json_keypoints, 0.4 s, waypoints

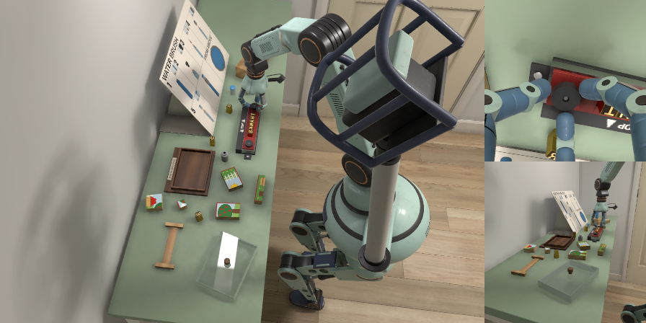R 374 -247 50, 0 -1 -100, 10 99 -1, 31, tips 0 -23 147, 20 12 146, -21 12 146. Base. Camera 90 792 1243, 17 -54 -82, -95 -30 0
{"arm": {"points": [373.8, -246.1, 169.5, 371.2, -272.3, 49.8, 376.4, -221.9, 49.3], "thumb": [0.0, -23.0, 146.8], "index": [19.9, 11.6, 146.5], "middle": [-20.8, 12.0, 146.3]}, "base": [0.0, 0.0, 0.000]}

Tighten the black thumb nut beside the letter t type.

{"arm": {"points": [373.4, -246.4, 164.6, 386.7, -269.0, 44.7, 361.2, -224.9, 44.4], "thumb": [0.0, -22.7, 146.7], "index": [20.0, 11.6, 146.4], "middle": [-20.9, 12.1, 146.3]}}
